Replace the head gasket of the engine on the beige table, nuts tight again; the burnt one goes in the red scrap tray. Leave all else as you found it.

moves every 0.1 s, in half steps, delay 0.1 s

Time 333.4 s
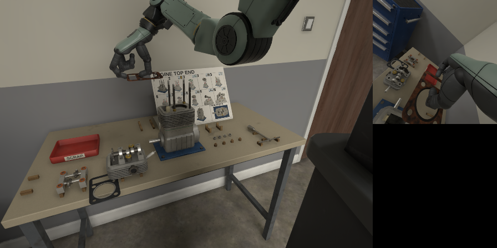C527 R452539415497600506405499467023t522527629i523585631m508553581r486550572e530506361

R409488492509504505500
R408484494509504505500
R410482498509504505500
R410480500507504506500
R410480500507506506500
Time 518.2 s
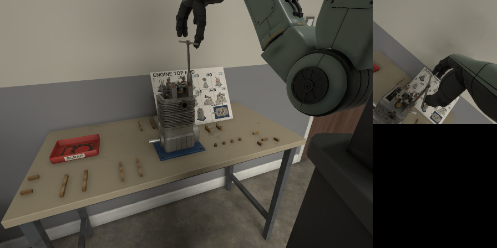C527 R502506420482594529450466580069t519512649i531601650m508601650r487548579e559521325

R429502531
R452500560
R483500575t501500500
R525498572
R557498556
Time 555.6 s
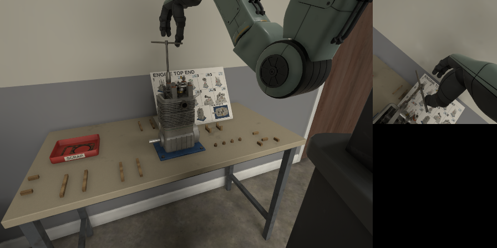C527 R488506433482594529451465580069t519513648i531601650m508601650r487549579e550518338

R422502492t500499501
R430500529
R449500557
R484500573
R520500576
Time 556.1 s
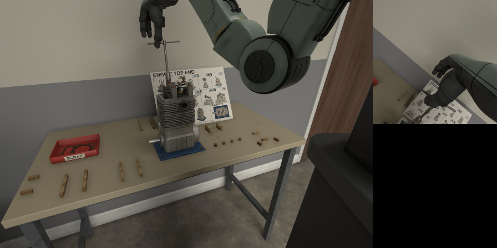C527 R471507432483594529451466580071t519511649i531601650m508601650r487549579e542515343

R555498557
R576498528
R577500491t500501500
R564500457
R536500432t500500499
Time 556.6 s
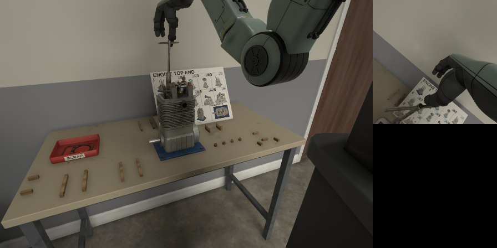C527 R484507445482594529451466580070t520512649i531601650m508601650r487549579e546515347

R501502423
R464502433
R435502452501494497500
R415502480508468494500
R408500505517440488500t501499500
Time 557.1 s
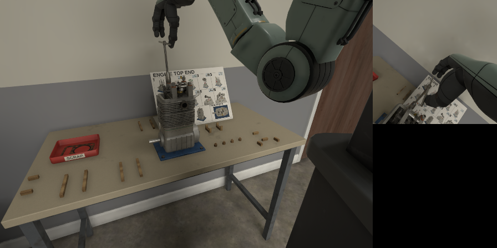C527 R481507428482594530449465579069t519512648i531601650m508601650r487549579e549518336

R434498529519434489500
R464498542518438490500t501501501
R486498539518438492500t501502501
R504500524518438492500t500504501
R512500512515452494500
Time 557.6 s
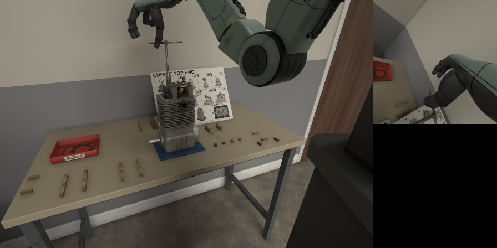C527 R465507434474591533412464531073t521508649i531601650m508601650r487549579e544514350

R508498508507476497500t497504500
Rt495502500
Rt495500499
Rt494499499
R498492495t495498499
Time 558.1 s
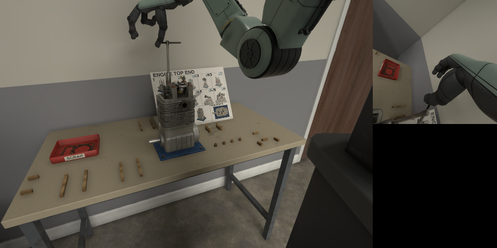C527 R466507435470590532406466508067t522514649i531601650m508601650r487549579e545512355

R485480476t495498499
R488470468t497498500
R510464472t501499500
R552474479503494492500t503499501
R607494484511484475500
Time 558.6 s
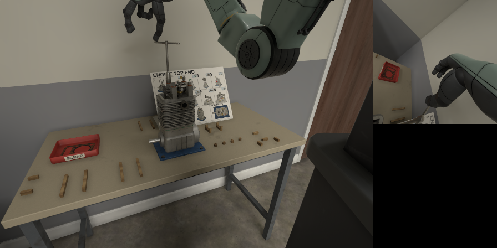C527 R465502430470590533406466508069t516512648i531601650m508601650r487549579e544512354

R610512487516478467500
R561526489513480470500
R516532493510486478500
R497536497503494488500
R496534500
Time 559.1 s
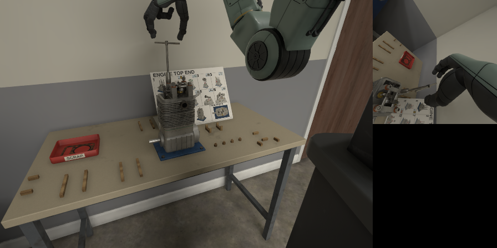C527 R485503426483590540401486491070t519511649i531601650m508601650r487549579e548513353

R503526501
R507516501
R503506501
hold
R497500499
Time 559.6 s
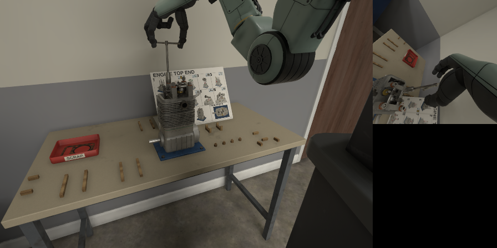C527 R485510426486590540401489490070t519511649i531601650m508601650r487549579e549515350

hold
R501498502491514500500t500502500i500497500m500497500
R498496505472538501500t500506500i500493500m500493500
R492494508460554504500t500509500i500490500m500490500
R493494510456562508500t500510500i500489500m500489500
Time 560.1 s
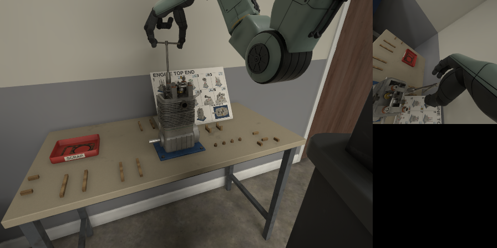C527 R485510426489593536401489499068t519512649i531599650m508599650r487549579e547514352

R495496509460566513500t500510500i500489500m500489500
R498498505475570513500t500510500i500489500m500489500
R499498503486572508500t500510500i500494500m500496500
R498498501495570504500t500510500i500494500m500503500
R496500500503570501500t500500499i500498500m500501500
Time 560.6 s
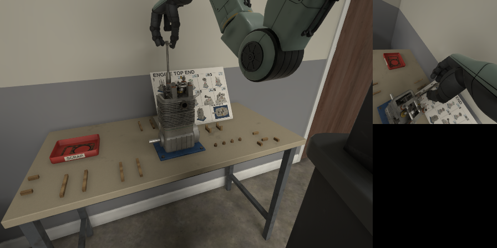C527 R484510428493600506426490567035t519528649i531581650m508582650r487549579e544513351

R496500500502572499500t501510497i499493498m499490497r500500499
R496500502502570499500t503524492i498488496m499483495r500500496
R498498505501570502500t504535487i498484494m499481493
R500498504500572504500t504526489m500487495r500500496
R503498501504570518500t502515495i499493499m500487496r500500497
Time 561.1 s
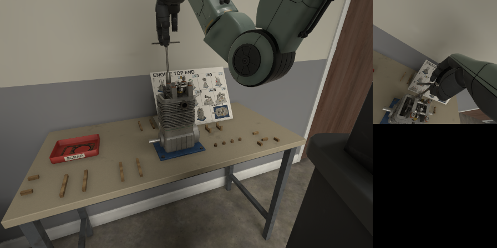C527 R483510428496599510478490597010t520544645i529570647m508575648r487549577e537513346

R506498499508566534500t502510497i500496500m499488496r500500497
R510498498511562541500t502507499i500499501m499490498r500501497
R509502496517560538500t502502500i501503502m499494499r500501497
R507504497520558535500t502498501i501507502m500497499r500501497
R504506494524556531500t503496501i501506502m499497499r500501497
